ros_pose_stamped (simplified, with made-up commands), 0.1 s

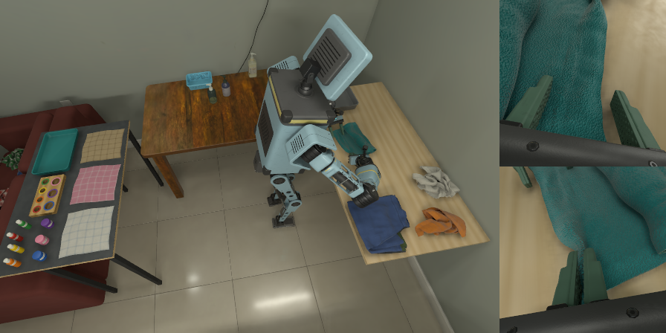R 406 -38 827, 4 80 -60, 100 -5 1, 5. L 377 144 818, 14 -79 -59, -99 -17 0, 65. Base. Camera -337 -923 2207, 5 55 -83, 99 -15 -4
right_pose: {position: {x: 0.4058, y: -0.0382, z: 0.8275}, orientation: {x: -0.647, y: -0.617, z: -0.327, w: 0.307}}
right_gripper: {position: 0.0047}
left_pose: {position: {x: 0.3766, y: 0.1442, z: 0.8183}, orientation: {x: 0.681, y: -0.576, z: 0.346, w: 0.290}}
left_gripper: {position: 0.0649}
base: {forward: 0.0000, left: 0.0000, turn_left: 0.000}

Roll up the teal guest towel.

right_pose: {position: {x: 0.4057, y: -0.0382, z: 0.8274}, orientation: {x: -0.646, y: -0.618, z: -0.327, w: 0.307}}
right_gripper: {position: 0.0000}
left_pose: {position: {x: 0.3764, y: 0.1441, z: 0.8169}, orientation: {x: 0.681, y: -0.577, z: 0.345, w: 0.290}}
left_gripper: {position: 0.0648}
base: {forward: -0.0001, left: -0.0001, turn_left: 0.000}
